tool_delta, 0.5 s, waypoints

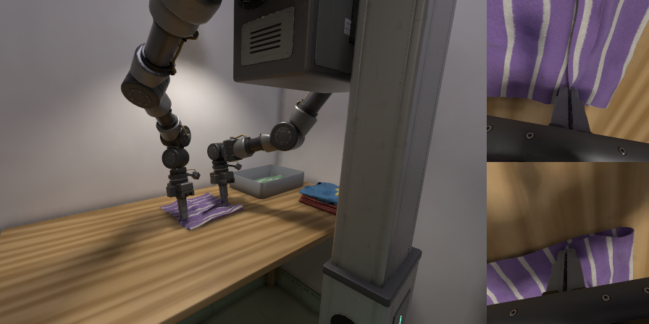R -73 370 958, 13 98 -15, 66 -20 -72, 2. L -206 370 798, 14 98 -15, 66 -20 -72, 2. Base. Camera 391, 0 21 98, 100 -2 0

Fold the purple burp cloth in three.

R500494498482500500515 L500495498483500500515 B500500500
